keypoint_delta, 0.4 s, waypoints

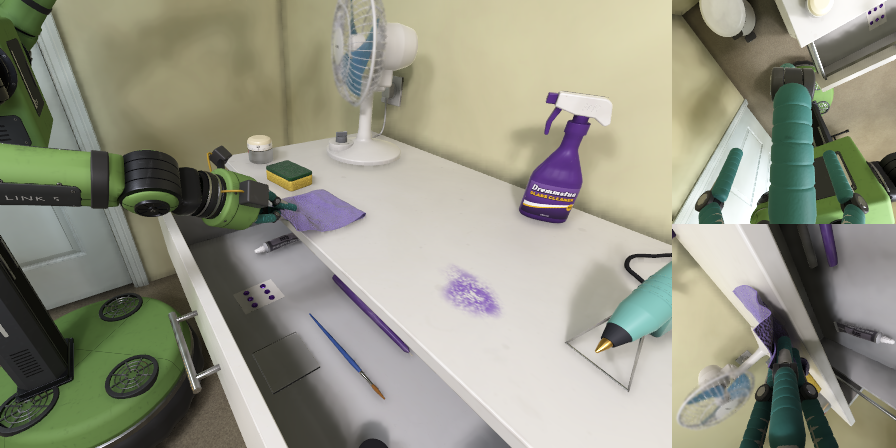R -76 282 496, 62 50 60, -36 87 -35, 6. L -350 -46 890, 0 100 0, 56 0 -83, 102. Camera 515, 1 52 85, 100 -3 0

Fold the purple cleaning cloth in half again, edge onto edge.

R512475510498511496492517490 L500500500
